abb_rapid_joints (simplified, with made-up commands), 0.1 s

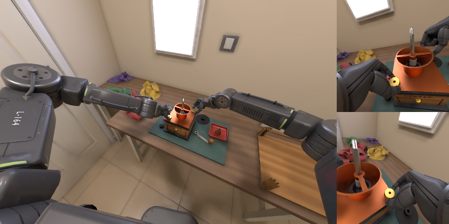R joints 84 35 -95 84 83 -38 42, 612 -51 129, -14 40 -91, 95 30 -1, 10, tips 11 23 104, 13 55 105, 6 37 55, -8 33 50, -18 33 46. L joints 107 40 -125 115 41 -45 122, 539 83 130, 7 -42 -90, -98 -18 1, 9, tips 13 -24 104, 13 -55 105, 6 -37 56, -8 -34 51, -17 -33 46. Torso joints 702. Base. Camera 134 15 575, 70 13 -70, 18 -98 0
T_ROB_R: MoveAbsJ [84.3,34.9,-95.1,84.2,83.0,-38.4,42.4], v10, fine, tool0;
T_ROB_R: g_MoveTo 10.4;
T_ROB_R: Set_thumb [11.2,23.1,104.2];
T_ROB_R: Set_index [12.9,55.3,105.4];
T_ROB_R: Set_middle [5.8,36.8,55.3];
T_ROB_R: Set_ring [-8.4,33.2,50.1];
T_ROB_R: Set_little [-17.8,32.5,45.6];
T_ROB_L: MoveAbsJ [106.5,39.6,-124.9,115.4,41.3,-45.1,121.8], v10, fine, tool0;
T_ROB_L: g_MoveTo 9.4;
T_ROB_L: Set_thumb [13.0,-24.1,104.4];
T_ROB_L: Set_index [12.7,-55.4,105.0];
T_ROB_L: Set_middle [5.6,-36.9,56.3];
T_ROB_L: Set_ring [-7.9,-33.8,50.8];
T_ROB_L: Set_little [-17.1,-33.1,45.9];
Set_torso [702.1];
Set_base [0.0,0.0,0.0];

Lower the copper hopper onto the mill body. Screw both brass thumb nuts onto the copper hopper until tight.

T_ROB_R: MoveAbsJ [83.4,34.9,-94.8,95.1,50.1,-49.9,90.8], v500, fine, tool0;
T_ROB_R: g_MoveTo 0.0;
T_ROB_R: Set_thumb [14.6,35.6,101.2];
T_ROB_R: Set_index [14.9,42.8,101.9];
T_ROB_R: Set_middle [5.8,36.8,54.1];
T_ROB_R: Set_ring [-8.4,34.1,48.4];
T_ROB_R: Set_little [-17.5,33.5,44.3];
T_ROB_L: MoveAbsJ [110.7,40.3,-131.6,107.8,63.1,-20.2,83.8], v400, fine, tool0;
T_ROB_L: g_MoveTo 0.0;
T_ROB_L: Set_thumb [14.1,-38.6,100.3];
T_ROB_L: Set_index [14.8,-40.4,100.6];
T_ROB_L: Set_middle [5.6,-36.8,55.3];
T_ROB_L: Set_ring [-8.0,-33.9,49.3];
T_ROB_L: Set_little [-16.9,-33.1,45.1];
Set_torso [700.9];
Set_base [0.1,-0.1,0.0];
